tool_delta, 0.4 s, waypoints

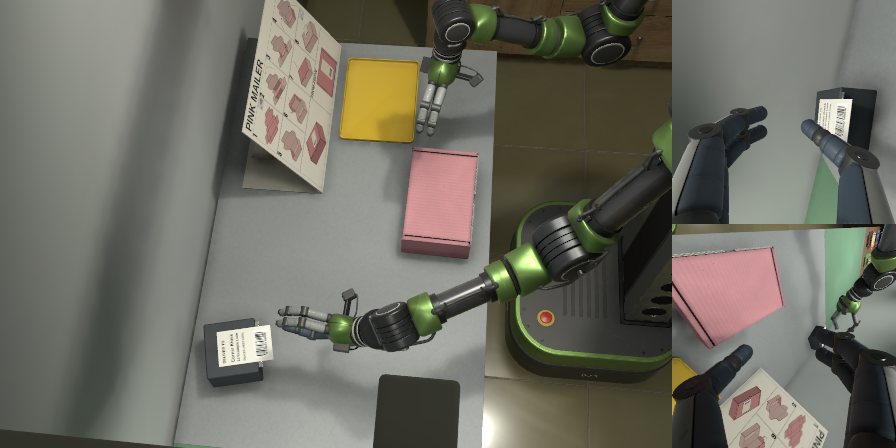R 104 1587 963, -26 66 -71, -20 -75 -63, 69, tips 0 -44 145, 12 43 147, -12 43 146. L -192 1649 550, -98 8 19, 8 100 -1, 37, tips 0 28 146, 12 -26 147, -12 -26 146. Base. Camera 1831, -5 91 42, 100 6 0

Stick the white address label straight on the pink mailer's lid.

R503422568500500500499t500500500i500500500m500500500 L500604509500500500501t500500499i500500500m500500500 B500500500
